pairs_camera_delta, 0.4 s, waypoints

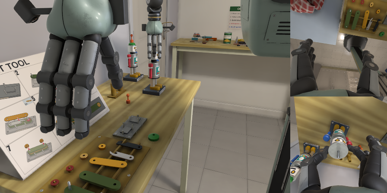R 43 -214 1054, 1 92 39, -2 39 -92, 42, tips 0 -32 144, 23 78 145, 0 28 146, -23 78 145. L -71 1 313, 2 92 39, 30 -38 88, 126, tips 0 76 145, 23 -74 147, 0 -74 147, -23 -74 147. Base. Camera 1269, -1 -92 -39

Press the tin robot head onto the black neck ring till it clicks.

R: position x=+0 y=+11 z=+5 rotation rx=-0.1 ry=+0.0 rz=-0.1 grip=-15 thumb thumb_x=+0 thumb_y=+30 thumb_z=-11 index index_x=+0 index_y=+0 index_z=+0 middle middle_x=+0 middle_y=-44 middle_z=-23 ring ring_x=+0 ring_y=+0 ring_z=+0 | L: position x=+0 y=+0 z=+0 rotation rx=+0.0 ry=+0.0 rz=-0.1 | base forward=+0 left=+0 turn_left=+0.0
